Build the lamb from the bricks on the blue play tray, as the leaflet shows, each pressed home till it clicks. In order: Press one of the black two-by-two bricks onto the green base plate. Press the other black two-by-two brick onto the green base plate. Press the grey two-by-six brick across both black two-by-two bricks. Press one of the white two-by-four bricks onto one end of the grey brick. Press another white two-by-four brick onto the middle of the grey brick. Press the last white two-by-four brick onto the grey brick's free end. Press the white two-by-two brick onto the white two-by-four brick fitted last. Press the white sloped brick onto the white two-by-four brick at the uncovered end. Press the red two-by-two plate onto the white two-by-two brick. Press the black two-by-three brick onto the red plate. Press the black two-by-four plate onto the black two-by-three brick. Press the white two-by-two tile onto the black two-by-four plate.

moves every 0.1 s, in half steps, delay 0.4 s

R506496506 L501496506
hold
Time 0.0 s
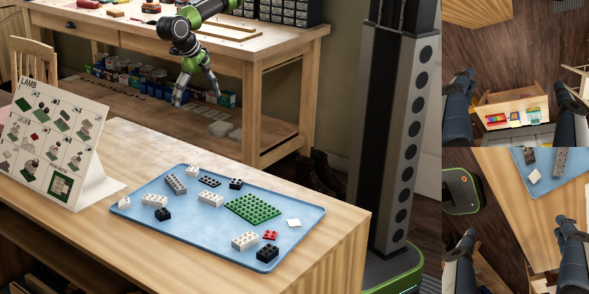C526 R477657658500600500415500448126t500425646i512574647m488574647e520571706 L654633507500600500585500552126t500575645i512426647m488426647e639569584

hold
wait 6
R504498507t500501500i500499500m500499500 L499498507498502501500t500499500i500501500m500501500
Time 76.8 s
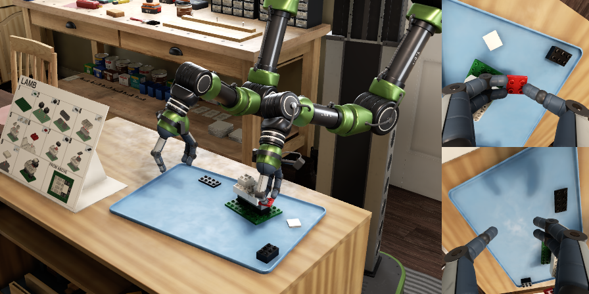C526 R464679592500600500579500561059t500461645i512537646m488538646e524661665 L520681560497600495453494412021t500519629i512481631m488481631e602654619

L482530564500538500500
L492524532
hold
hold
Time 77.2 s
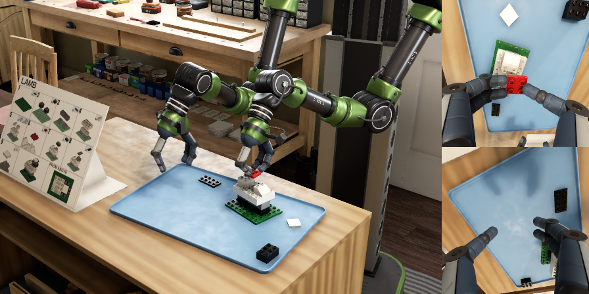C526 R463679592500600500579500561059t500461645i512537646m488538646e524661665 L514679579496600496431495428021t500519629i512481631m488481631e602656626

L503500501501502502500
hold
hold
hold
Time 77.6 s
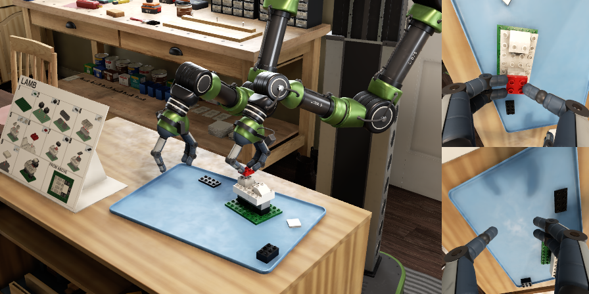C526 R464679592500600500579500561059t500461645i512537646m488538646e524661665 L512682585496600496422495437021t500519629i512481631m488481631e604657627

L503502501501498502500t500495498i500505498m500505498
L504508500t500494498
L504510500
L504508500
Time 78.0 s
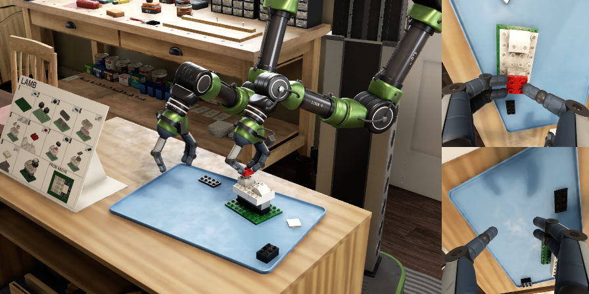C526 R463679592500600500579500561059t500461645i512537646m488538646e524661665 L512683585495600497422494438021t500519629i512481631m488481631e604657627

L502508499t500494497
L503510501
L503512501
L505514502
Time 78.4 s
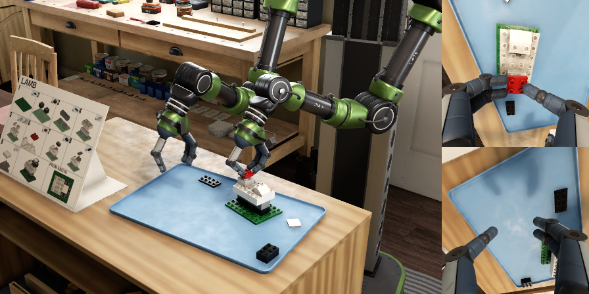C526 R463679592500600500579500561059t500461645i512537646m488538646e524661665 L512684585495600497422494437021t500519630i512481631m488481631e605658627

L506518503
L508524502
hold
hold
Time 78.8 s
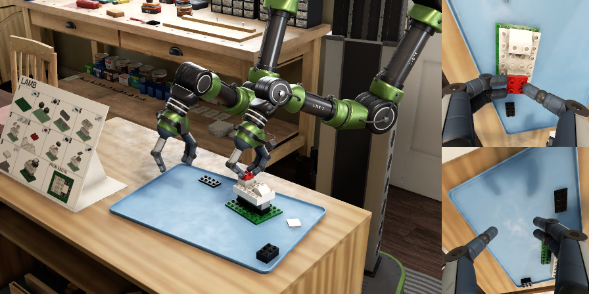C526 R464679592500600500579500561059t500461645i512537646m488538646e524661665 L512685584495600497422494437021t500519630i512481631m488481631e605658627

Lt500496499i500502499m500502499
hold
hold
L505508502502500499500t500498500i500501500m500502500
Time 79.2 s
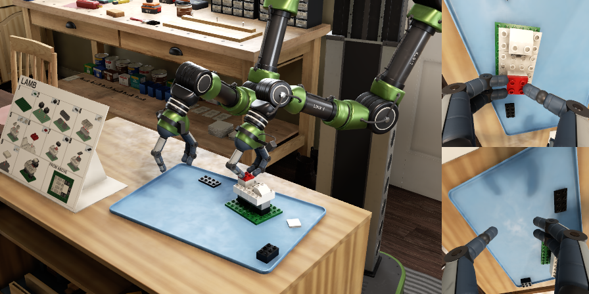C526 R464679592500600500579500561059t500461645i512537646m488538646e524661665 L512686585494600496422493437021t500520629i512481630m488482630e606658628

L504500503t500500501m500501500
L503498501500500500500t500502500i500499500m500499500
L503496501t500503500i500497500m500497500
L505478502t500505500i500495500m500495500
R506498499 L513456502500498500500t500509500i500491500m500491500
R519498485 L543438500502494499500t500507501i500492501m500492501
R537498464500498500500 L580432498502490499500t500504501i500496501m500496501
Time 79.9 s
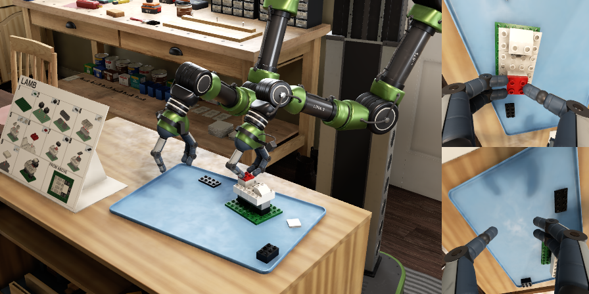C526 R463679592500600500579500561059t500461645i512537646m488538646e524661665 L512686584494600496422493437022t500520629i512481630m488481630e606658628

R563498432500494500500 L615442495504488498500
R589500403500492500500 L634456496504486498500
R604504385500492500500 L643470496503484496500
R608506379498492501500 L646480497504482495500
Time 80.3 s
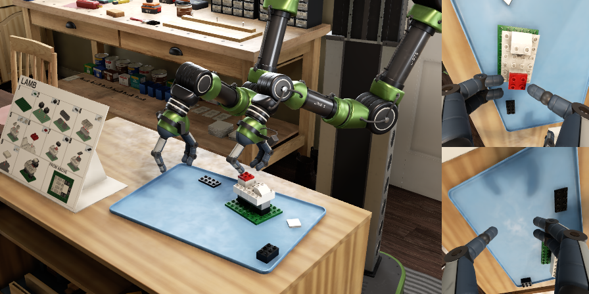C526 R465679590500600500579500561059t500461645i512537646m488538646e525661664 L517678584494600496424493435039t500529629i512472630m488472631e607659628

R609508378498492501500 L648488496503480494500
R607508377498490501500 L646496497503480494500
R608512376500490500500 L646506497503480494500
R608514379500490500500 L639514496503480494500
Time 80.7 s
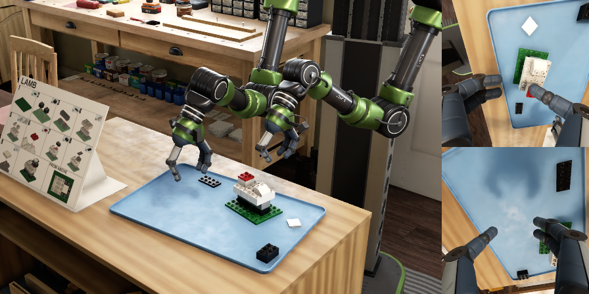C526 R481680572500600500576500565059t500461645i512537646m488538646e528659655 L540672584495600498430495429039t500529630i512473631m488473631e620664630

R608520379500490500500 L610522498503482496500
R606524380498490501500 L577524500503484496500
R603536384498490501500 L539518502
R596546392497488499500
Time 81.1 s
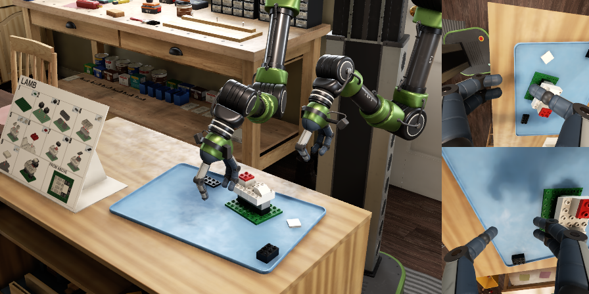C526 R496682554500600500573500568059t500461645i512537646m488538646e532653643 L561672583498600499437498422039t500529630i512473631m488473631e634667636

R574552417499490498500 L503502501499498498500
R547548448499492498500 L501500502
R522532477
hold
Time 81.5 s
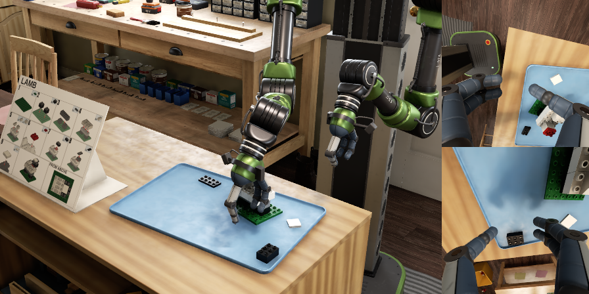C526 R514687534499600501569500572059t500461645i512537646m488538646e538644630 L573675583499600501444500417039t500529630i512473631m488473631e641668640

hold
hold
hold
hold
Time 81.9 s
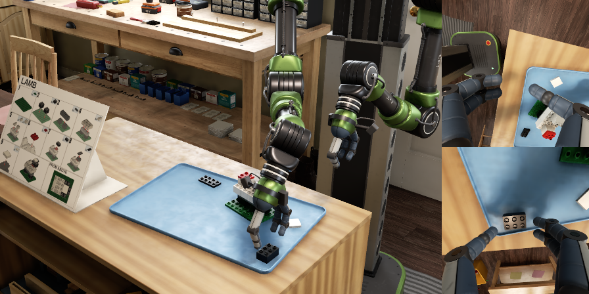C526 R522694525500600501566499575059t500461645i512537646m488538646e540639624 L573676583500600500444500417039t500529630i512473631m488473631e641668640

hold
R499500503 L497500504
R497500504
hold
hold
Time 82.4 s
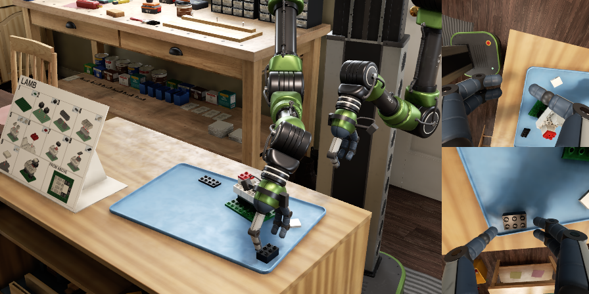C526 R522694525500600500566500575059t500461645i512537646m488538646e540639624 L573676583500600500444500417039t500529630i512473631m488473631e641668640

hold
R499514503498500501500
R498530501t500504500i500496500m500496500
R499540503t500505500i500495500m500495500
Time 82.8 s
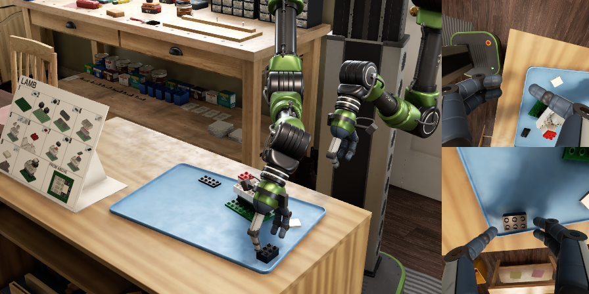C526 R522695525500600500566500575059t500461645i512537646m488538646e540639625 L573676583500600500444500417039t500529630i512473631m488473631e641668640

R501534502m500495500
R501524502t500505500i500495500m500495500
Rt500503500i500498500m500497500
Rt500512498i500491499m500491499
Rt500504500i500495500m500495500
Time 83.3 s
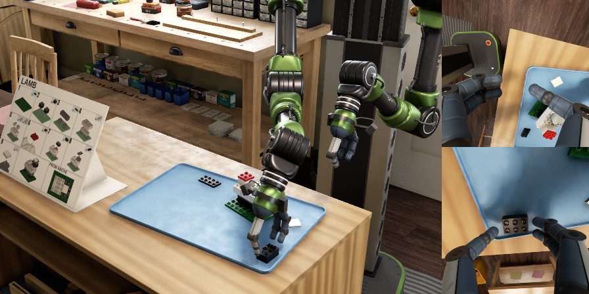C526 R521699525500600500566500575052t500465645i512534646m488535647e540639625 L573676583500600500444500417039t500529630i512473631m488473631e641668640

R499492503t500501500i500499500m500499500
R499482503t500511497i500491498m500491498
R498462505498508501500t500522493i500484496m500483495
R500446509496520500500t500528490i500479494m500478494
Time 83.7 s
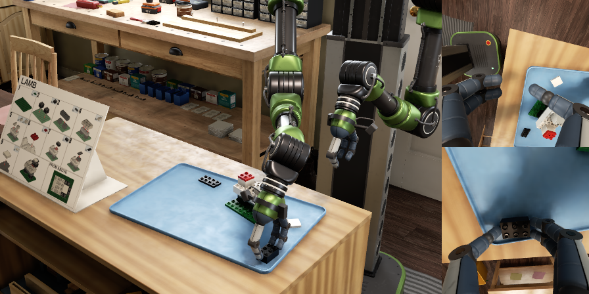C526 R522702525500600500566500575044t500470645i512531646m488531647e540639624 L573676583500600500444500417039t500529630i512473631m488473631e641668640

R500436521488550499500t500526491i500479494m500478494 L499498503
R497438533483582498500t500526491i500477494m500477494
R496450539477604494500
R496464539470614491500
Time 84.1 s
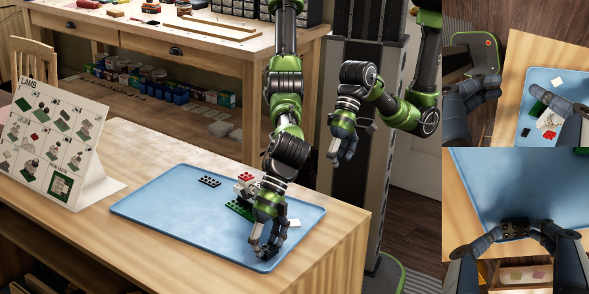C526 R521697525499600499569501573042t500471644i512530646m488530646e540640625 L573676583500600500444500417039t500529630i512473631m488473631e641668640

R494478535466616487500
R495486532462616484500
R494492531461614478500
R494494528459612474500
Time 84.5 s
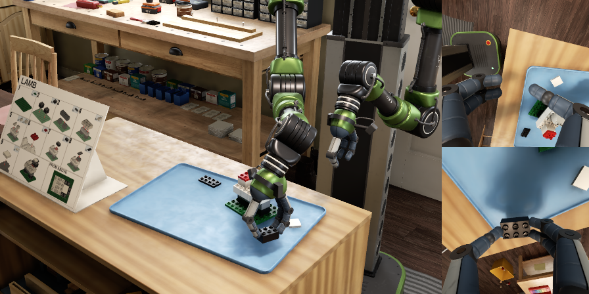C526 R521689530499599489593505537041t500471644i512530646m488530647e542643629 L573676583500600500444500417039t500529630i512473631m488473631e641668640

R494498528458610468500
R494500528458608464500
R494500528457606457500
R495500530457604453500
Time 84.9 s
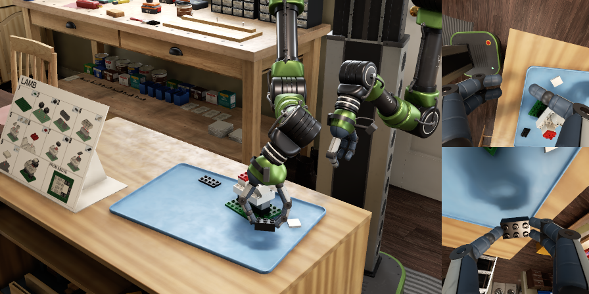C526 R520687534496595469596495472041t500471644i512530646m488530647e543647633 L573676583500600500444500417039t500529630i512473631m488473631e641668640

R495498532458602447500
R494496535461602444500
R491494539465600439500
R491492543471598436500
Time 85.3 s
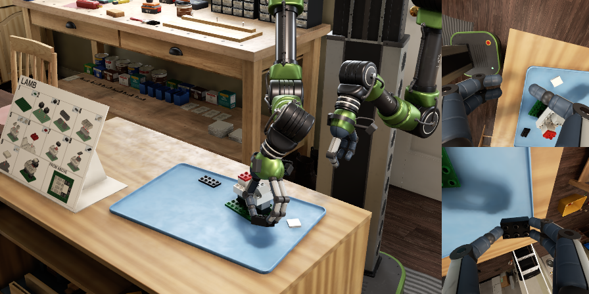C526 R519686538490586450558464427041t500471644i512530646m488530647e541651638 L573676583500600500444500417039t500529630i512473631m488473631e641668640

R491486550478598433500
R488482558483598430500
R485476565491598428500
R484474572500596428500
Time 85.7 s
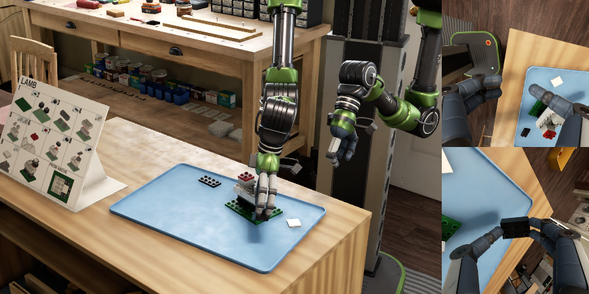C526 R518686544483577439487437424041t500471644i512530646m488530647e538656647 L573676583500600500444500417039t500529630i512473631m488473631e641668640

R484470576510596429500
R482470580518596432500
R483470584525598437500
R483472586531600443500
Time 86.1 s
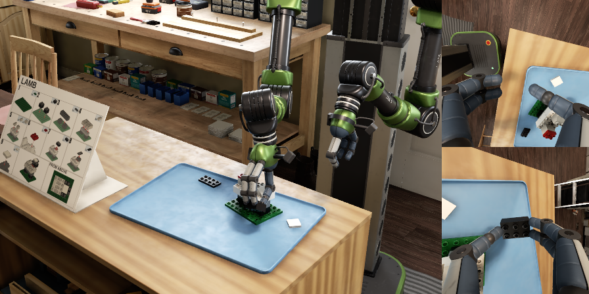C526 R516683553481579442433446448041t500471644i512530646m488530647e535659655 L573676583500600500444500417039t500529630i512473631m488473631e641668640

R485476587536602449500
R488480584538604457500
R491488577540608465500
R494494569538606473500
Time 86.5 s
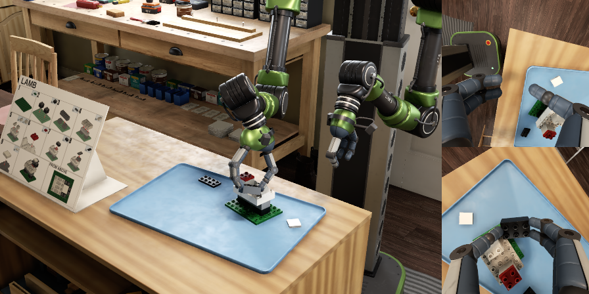C526 R512678568487592464401486500041t500471644i512530646m488530647e532661660 L573676583500600500444500417039t500529630i512473631m488473631e641668640

R498500551531590481500
R499502532519566490500
R500502518512538496500
hold
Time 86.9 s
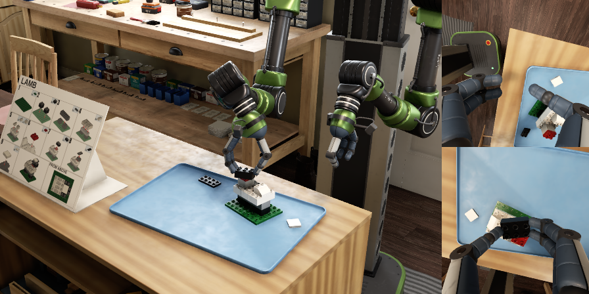C526 R510676582495599491417501556041t500471644i512530646m488530647e532662664 L573676583500600500444500417039t500529630i512473631m488473631e641668640

hold
hold
hold
hold
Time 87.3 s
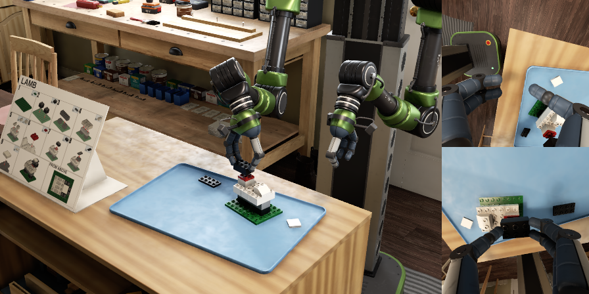C526 R510676586498600501437498578041t500471644i512530646m488530647e533663666 L573676583500600500444500417039t500529630i512473631m488473631e641668640

hold
R503500501
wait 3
R503502501499502498500
R503504501
R503506501
R501506502
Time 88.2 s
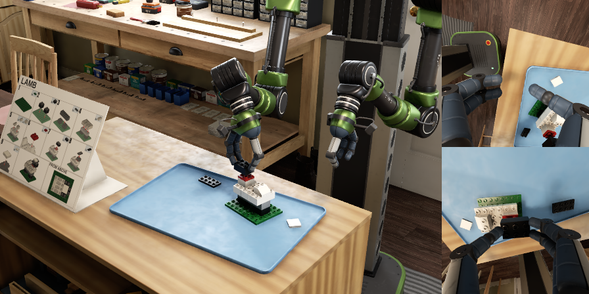C526 R510676586498600502437497578041t500471644i512530646m488530647e533663666 L573676583500600500444500417039t500529630i512473631m488473631e641668640

R501508502
R501510502
R502512504
R502516504
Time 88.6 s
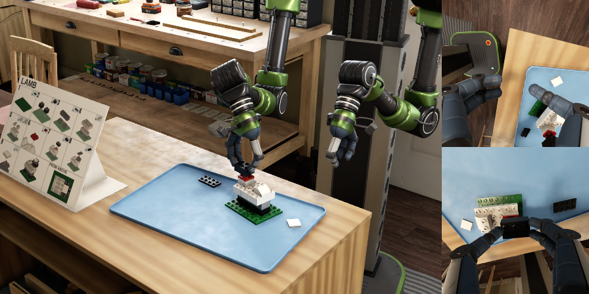C526 R510678586499600501438498578041t500471644i512530646m488530647e533663667 L573676583500600500444500417039t500529630i512473631m488473631e641668640

R503520505
R504526507
R504522507 L500500500
hold
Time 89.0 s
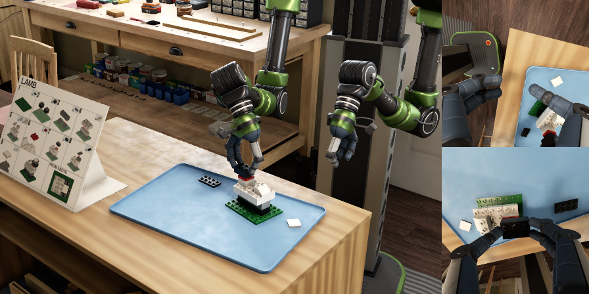C526 R510679586499600501438498578041t500471644i512530646m488530647e533664667 L573676583500600500444500417039t500529630i512473631m488473631e641668640

R502522508
hold
hold
R504524507504500500500
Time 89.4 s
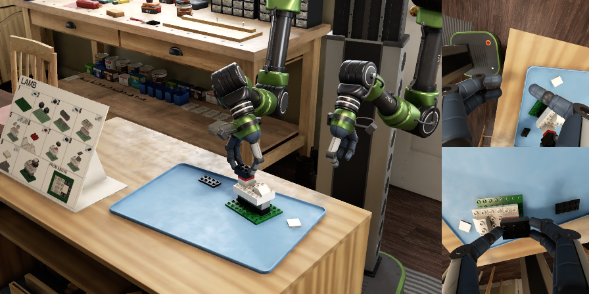C526 R510680586498600500438499578041t500472644i512530646m488530646e534664668 L573676583500600500444500417039t500529630i512473631m488473631e641667640

R504526507507500501500
hold
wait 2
R503512505502500499500t500520494i500483496m500483496
R502502504500500500500t500507498i500494499m500494499
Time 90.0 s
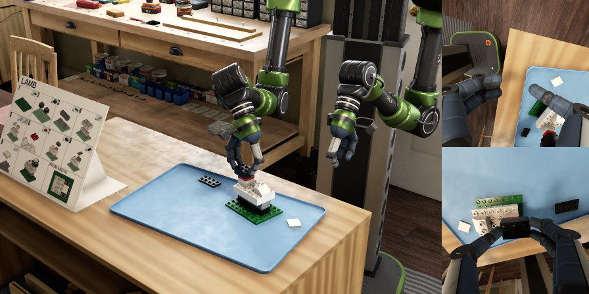C526 R510680586497600502438497578041t500472644i512530646m488530646e534664667 L573676583500600500444500417039t500529630i512473631m488473631e640668640

R502500504t500499500i500501500m500501500
R502496504t500498500i500502500m500502500 L497498504
R502476504t500497500i500503500m500503500 L482492509500502500500
R497450506499502498500t500497500i500504500m500504500 L460488519
R468424524497510499500t500494501i500505500m500505500 L422488533498504501500
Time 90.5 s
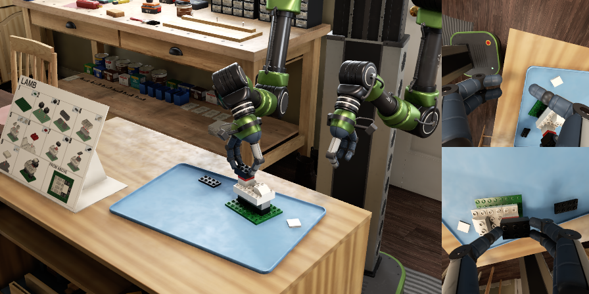C526 R510680586497600502438497578043t500470644i512531646m488531646e534664667 L573676583500600500444500417039t500529630i512473631m488473631e640668640

R432412547497518499500 L389494543498506501500
R397422571497526499500t500496501 L367500553498506501500
R377440584496532500500t500498501 L360506557499508503500
R367460591496536502500 L358510558497508504500
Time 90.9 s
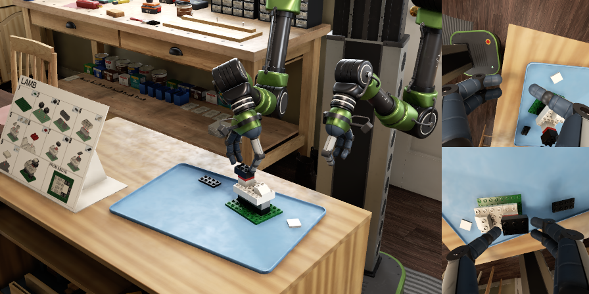C526 R509673587498600502439497579051t500466644i512535646m488535646e532663665 L567674585500600500443500417039t500529630i512473631m488473631e637667638

R367472594496538502500 L358514558497508504500
R365480595498538501500 L360520557497508504500
R365486595499538498500 L360524557499508503500
R365492595500538500500 L362530556497508504500
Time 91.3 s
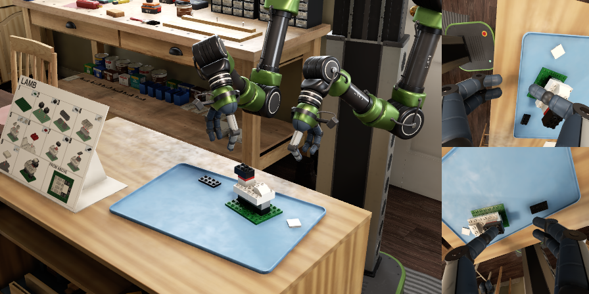C526 R490662599498600499453500588058t500462645i512537646m488537646e525662666 L544675593499600499440499420039t500529630i512473631m488473631e624665635

R366498597502538499500 L364536555497508504500
R366508597502542499500 L367544553497508504500
R373516593502542499500 L371554551497508504500
R401526573502538499500 L381572545497508504500
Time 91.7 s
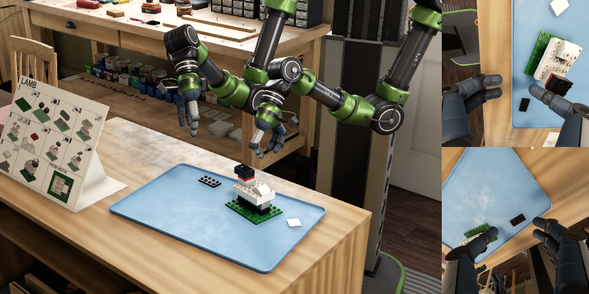C526 R464660616499600498477501597058t500462645i512537646m488537646e516660671 L517680604499600498436497423039t500529630i512473631m488473631e609660634

R435528548502530499500 L396586540497508504500
R468522526 L429582529
R490510510501510502500 L461566516500506504500
R499502503501504502500 L488542507
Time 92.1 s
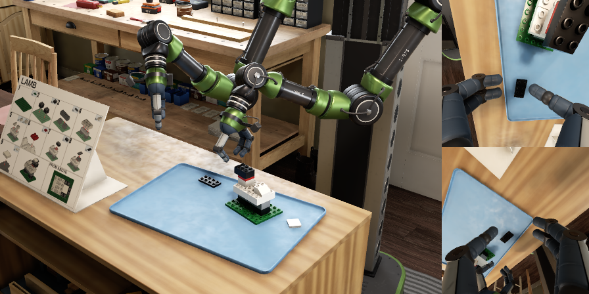C526 R446662629500600499497501600058t500462645i512537646m488537646e508658675 L498688611498600496433496426039t500529630i512473631m488473631e594653636

R504498500
hold
hold
hold
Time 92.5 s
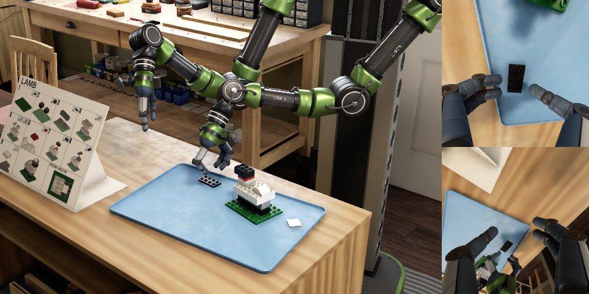C526 R441665632500600500506500600058t500462645i512537646m488537646e508659677 L488700615496600496431495428039t500529630i512473631m488473631e589650637

hold
hold
hold
R504496500 L504496500
hold
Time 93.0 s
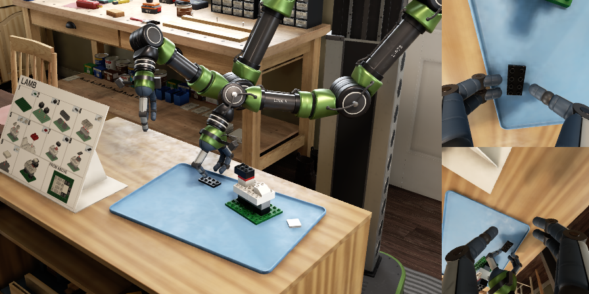C526 R441665632500600500505500600058t500462645i512537646m488537646e508659677 L488701614496600496430494428039t500529630i512473631m488473631e589650637

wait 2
L504516498
L504530498497498499500
L504536498
L503528501t500496500i500504500m500504500
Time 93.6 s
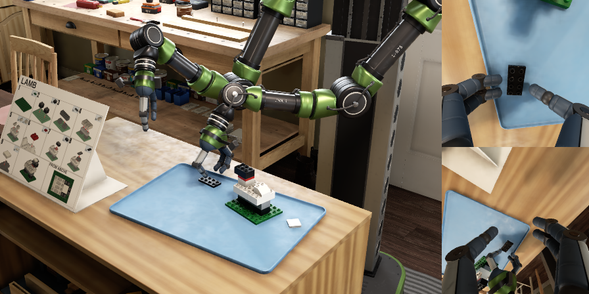C526 R441665632500600500505500600058t500462645i512537646m488537646e508659677 L488701614496600496431494428039t500529630i512473631m488473631e589650637

L501518502t500495500i500505500m500505500
L503510501t500495500i500505500m500505500
Lt500495500i500505500m500505500
Lt500495500i500505500m500505500
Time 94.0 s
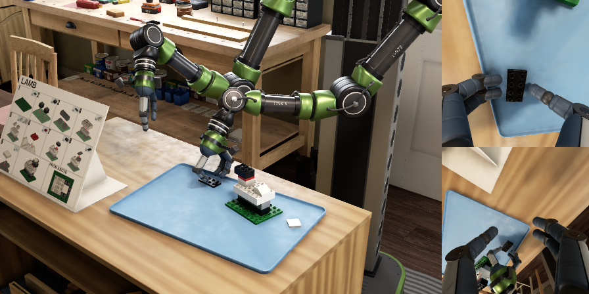C526 R441665632500600500505500600058t500462645i512537646m488537646e508659677 L488706614496600495431494428038t500528630i512473631m488473631e589650637

Lt500495500i500505500m500505500
Lt500495500i500505500m500505500
Lt500499500i500501500m500501500
L503502501t500497498i500502499m500502499
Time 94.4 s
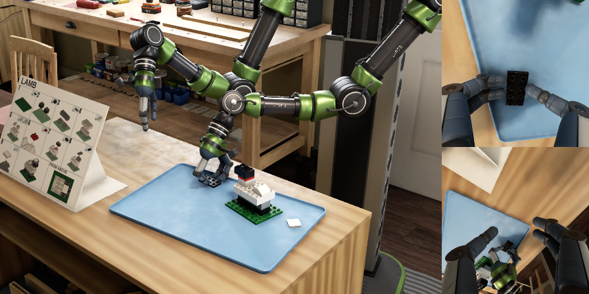C526 R442665632500600500505500600058t500462645i512537646m488537646e508659677 L488707614496600495431494428024t500521630i512480631m488480631e589650637

Lt500496497i500503498m500502498
L503502501
Lt500496498m500503499
L503500501
L503498501
L503496501
L503492501
